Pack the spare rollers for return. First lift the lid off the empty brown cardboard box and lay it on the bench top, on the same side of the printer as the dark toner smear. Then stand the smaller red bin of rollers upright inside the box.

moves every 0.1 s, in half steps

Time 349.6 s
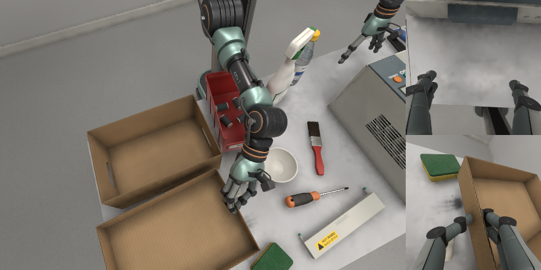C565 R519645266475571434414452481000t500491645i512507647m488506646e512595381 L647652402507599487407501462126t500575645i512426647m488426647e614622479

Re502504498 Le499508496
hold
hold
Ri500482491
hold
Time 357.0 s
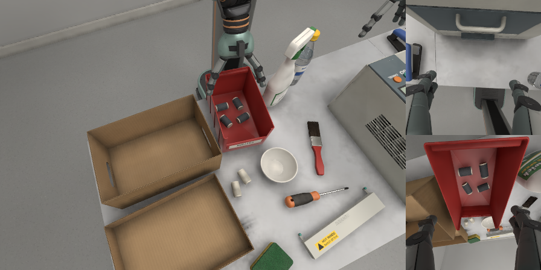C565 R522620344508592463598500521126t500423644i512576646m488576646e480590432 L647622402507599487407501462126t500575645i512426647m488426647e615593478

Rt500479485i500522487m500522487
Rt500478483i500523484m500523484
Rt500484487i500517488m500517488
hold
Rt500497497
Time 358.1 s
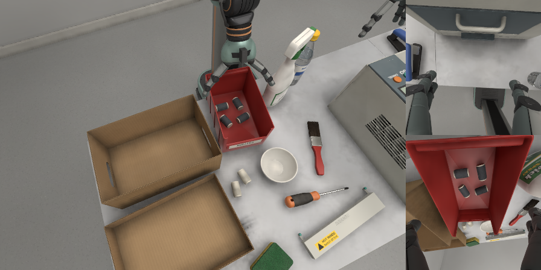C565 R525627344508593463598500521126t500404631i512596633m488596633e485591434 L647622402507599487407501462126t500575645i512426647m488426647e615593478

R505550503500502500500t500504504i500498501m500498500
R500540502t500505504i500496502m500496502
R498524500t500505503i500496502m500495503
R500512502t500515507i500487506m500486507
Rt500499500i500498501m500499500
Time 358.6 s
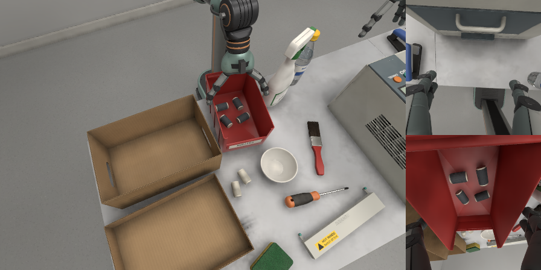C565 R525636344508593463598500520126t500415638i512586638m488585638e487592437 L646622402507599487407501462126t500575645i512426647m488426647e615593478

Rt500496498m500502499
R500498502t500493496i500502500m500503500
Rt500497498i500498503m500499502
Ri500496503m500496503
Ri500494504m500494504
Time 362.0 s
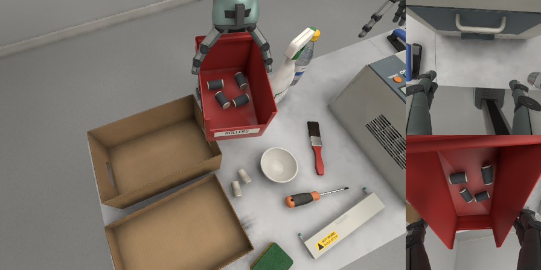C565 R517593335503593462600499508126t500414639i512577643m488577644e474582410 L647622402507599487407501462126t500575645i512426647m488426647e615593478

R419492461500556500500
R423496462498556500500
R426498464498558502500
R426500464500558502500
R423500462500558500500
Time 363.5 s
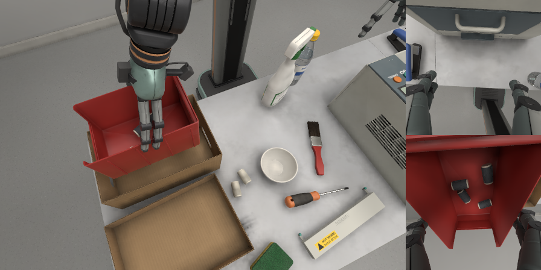C565 R466596307465593486538500407126t500414638i512577643m488577644e468565390 L646622402507599487407501462126t500575645i512426647m488426647e615593479

hold
hold
R501496504500502500500
R501502504
R503512504t500528509i500481506m500471507
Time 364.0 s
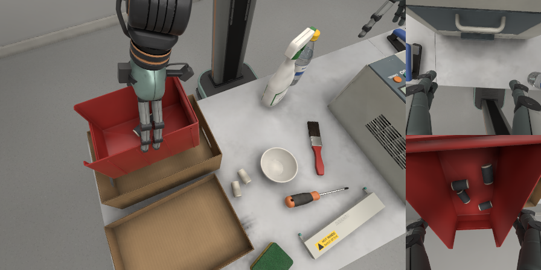C565 R466597307465593486537500407126t500414638i512577643m488577644e468565390 L646622402507599487407501462126t500575645i512426647m488426647e615593479

R503530504
R503552504
R501568504
R501574504
R503574504
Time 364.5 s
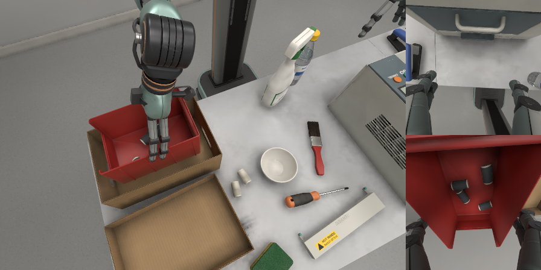C565 R466612307465593486537500407126t500414638i512577643m488576644e470569393 L646622402507599487407501462126t500575645i512426647m488426647e615593479

R503574504
R503568504
R503560504
R503548504
R503534504
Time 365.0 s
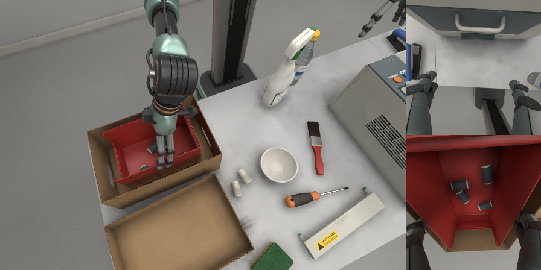C565 R466631307465593486537500407126t500414638i512577643m488576644e475573394 L646622402507599487407501462126t500575645i512426647m488426647e615593479

R501520504
R501508504
R501502504t500514506i500491504m500486505
Rt500501500i500500501m500500501
Rt500499500i500501500m500502500
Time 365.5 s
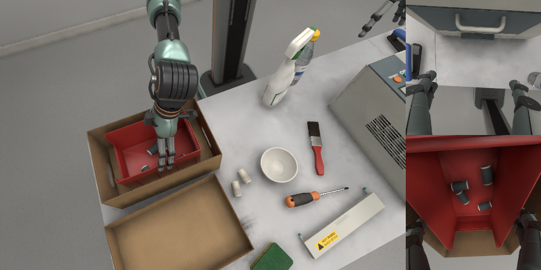C565 R466634307465593486537500407126t500413637i512579643m488578644e477574395 L646622402507599487407501462126t500575645i512426647m488426647e615593479

Rt500498499i500502500m500502499
Rt500497499i500502500m500502499
Rt500497498i500506497m500506496
Rt500496497i500508494m500509494
Rt500501500i500506496m500506496
Rt500502502i500502498
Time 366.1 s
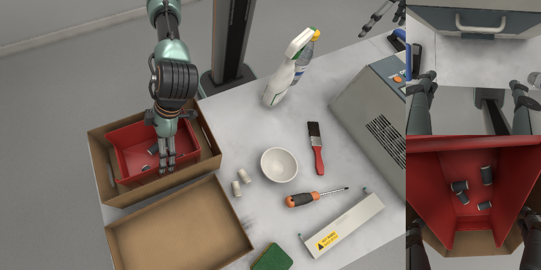C565 R466634307465593486537500407126t500409635i512587639m488586639e477574395 L646622402507599487407501462126t500575645i512426647m488426647e615593478

Rt500503503
hold
Rt500502501
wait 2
Rt500502500
Rt500502501
R502498502
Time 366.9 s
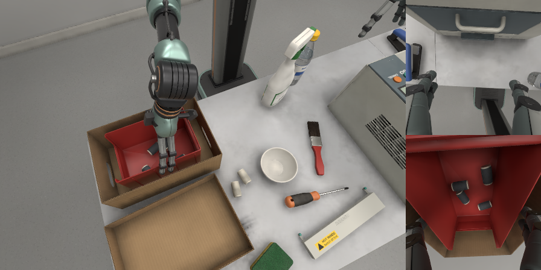C565 R466634308465593486537500407126t500412637i512587639m488587639e477574395 L646622402507599487407501462126t500575645i512426647m488426647e615593478

hold
R504496501
R502496502
hold
hold
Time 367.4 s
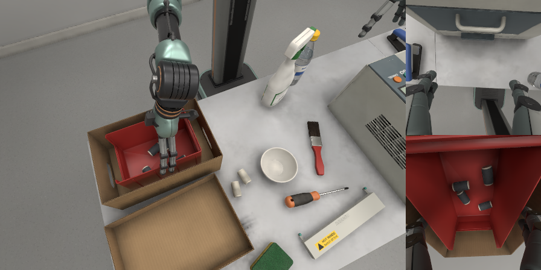C565 R467634307465593486537500407126t500413638i512587639m488587639e477574394 L646622402507599487407501462126t500575645i512426647m488426647e615593478

Rt500499500
hold
R500492502
R500486502
R501478504
R501468504t500493494i500507495m500507495
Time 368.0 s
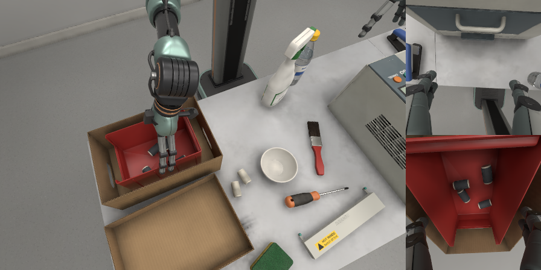C565 R467631307465593486537500407126t500412638i512587639m488587639e476573394 L646622402507599487407501462126t500575645i512426647m488426647e615593478

R501456504t500486488i500516490m500516490
R500442502t500486488
R498426502i500509494
R500412502t500497497m500502498
R500402502
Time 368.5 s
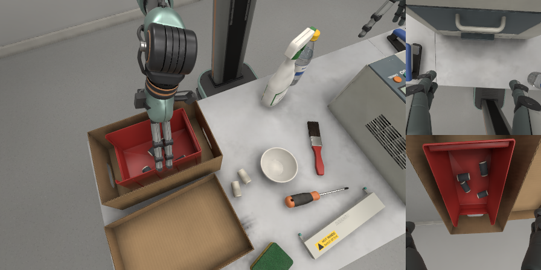C565 R467613307465593486537499407126t500398626i512602629m488602629e471570393 L646622402507599487407501462126t500575645i512426647m488426647e615593478

R500412502
R501438504
R501462504
R501484504
hold
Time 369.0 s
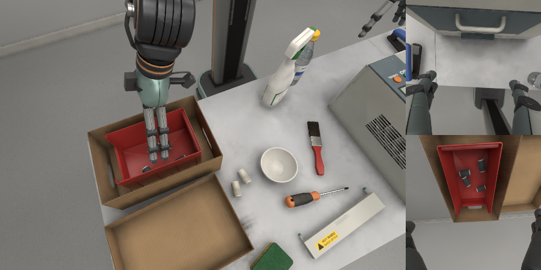C565 R467602307465593486537500407126t500398626i512602629m488602629e469567391 L646622402507599487407501462126t500575645i512426647m488426647e615593478

R500498502
hold
hold
hold
hold
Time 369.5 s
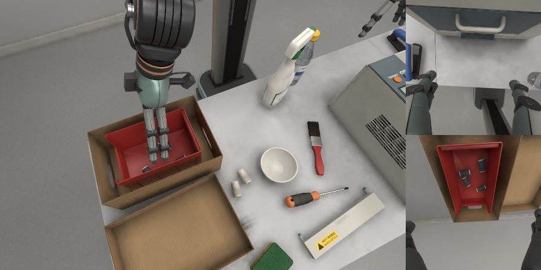C565 R467602307465593486537500407126t500398626i512602629m488602629e469567391 L646622402507599487407501462126t500575645i512426647m488426647e615593478

hold
hold
hold
hold
hold
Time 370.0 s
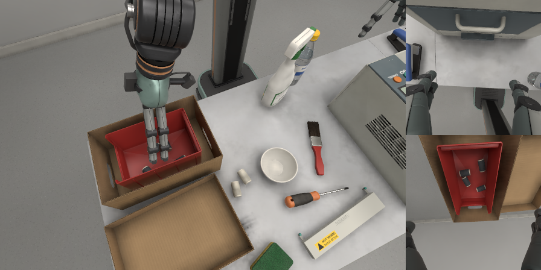C565 R467602307465593486537500407126t500398626i512602629m488602629e469567391 L646622402507599487407501462126t500575645i512426647m488426647e615593478

done
